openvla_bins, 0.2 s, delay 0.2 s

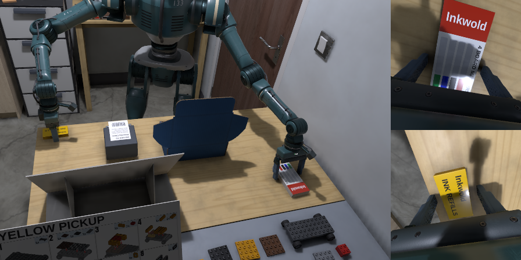R -568 7 1280, -13 73 67, 33 67 -67, 78. L 368 174 1254, -2 89 46, -94 14 -32, 104. Base. Camera 926, 12 -74 -66

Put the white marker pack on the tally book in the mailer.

128 128 128 128 128 128 80 128 128 128 128 128 128 146 128 128 128
